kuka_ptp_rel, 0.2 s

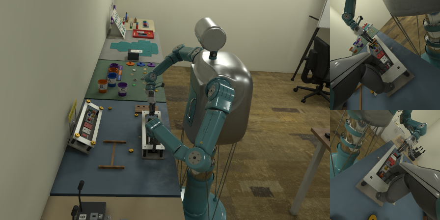R joints 50 75 -78 114 102 -45 -68, 317 -268 75, 0 0 -100, 0 100 0, 36, tips 15 22 124, 24 73 125, 7 73 125. L joints 26 41 -47 119 65 -69 -38, 318 102 75, 0 0 -100, 1 100 0, 36, tips 16 -21 124, 21 -72 126, 4 -72 125. Torso joints 349. Base. Camera 440 1380 1023, -11 -87 -49, -99 7 9

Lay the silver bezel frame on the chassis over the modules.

R: PTP_REL {A1 -0.42, A2 -0.50, A3 -0.18, A4 -0.66, A5 -0.15, A6 0.40, A7 -0.40}
R: GRIP(21.1)
L: PTP_REL {A1 -0.35, A2 -0.26, A3 -0.32, A4 -0.83, A5 -0.35, A6 0.62, A7 -0.66}
L: GRIP(21.2)
